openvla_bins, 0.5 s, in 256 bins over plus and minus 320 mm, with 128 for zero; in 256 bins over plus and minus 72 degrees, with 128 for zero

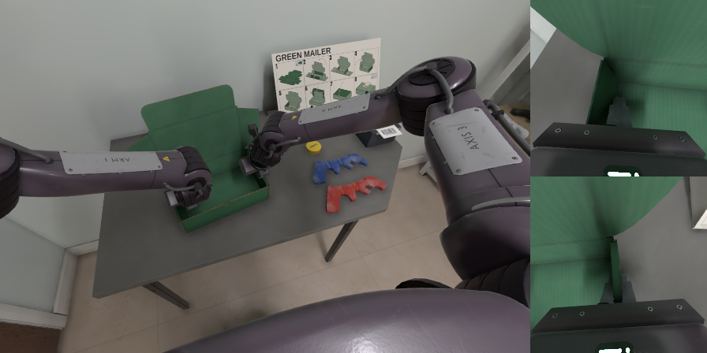R -40 -25 793, -22 19 96, 90 -34 27, 9. L -248 57 727, -40 13 91, 85 -32 42, 0. Base. Head -17 53. Camera 647, 0 -60 -80

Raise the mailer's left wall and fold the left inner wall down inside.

128 128 128 128 128 128 0 125 131 130 128 126 128 0 128 128 128 128 128
